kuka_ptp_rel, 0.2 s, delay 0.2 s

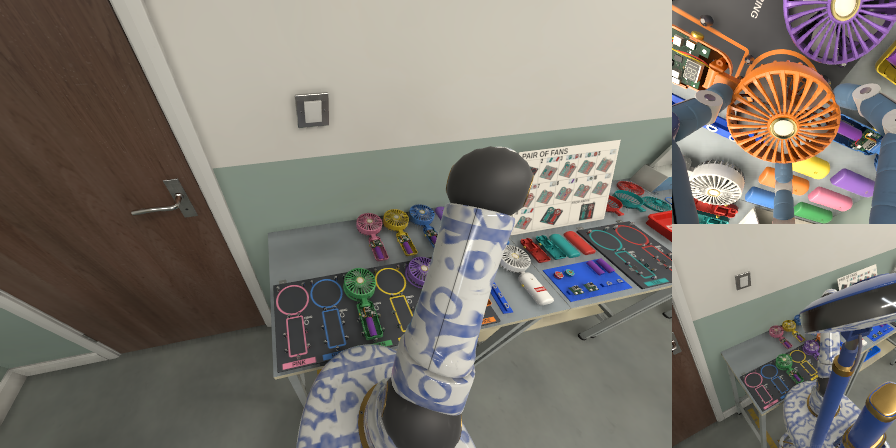R joints 28 34 -20 98 15 50 -54, 430 -332 93, 1 -1 -100, 100 0 1, 90, tips 0 -54 146, 46 26 147, -45 26 146. Torso joints 503. Base. Camera 40 134 730, 67 -14 -73, -20 -98 0

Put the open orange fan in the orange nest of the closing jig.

PTP_REL {A1 0.15, A2 0.13, A3 0.15, A4 0.05, A5 0.14, A6 -0.08, A7 -0.19}
GRIP(74.7)
